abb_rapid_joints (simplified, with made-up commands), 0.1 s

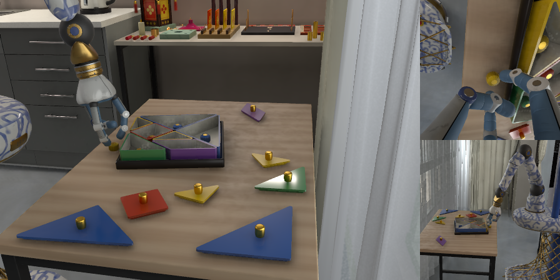R joints -47 28 -21 134 7 11 40, 395 137 31, 19 -6 -98, 93 -30 20, 35, tips 0 26 109, 22 12 147, -21 12 147. Torso joints 486. Base. Camera 830 -704 409, -20 90 -40, 98 20 -3
MoveAbsJ [-46.6,28.3,-20.7,134.2,7.1,10.9,39.9], v10, fine, tool0;
g_MoveTo 34.5;
Set_thumb [0.0,26.1,109.3];
Set_index [21.6,12.4,147.0];
Set_middle [-21.4,12.5,146.9];
Set_torso [486.5];
Set_base [0.0,0.0,0.0];

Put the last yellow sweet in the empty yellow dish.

MoveAbsJ [-45.0,30.4,-18.9,134.2,7.8,8.5,39.5], v100, fine, tool0;
g_MoveTo 34.8;
Set_thumb [0.0,26.0,109.2];
Set_index [21.9,12.8,147.0];
Set_middle [-21.2,12.5,146.9];
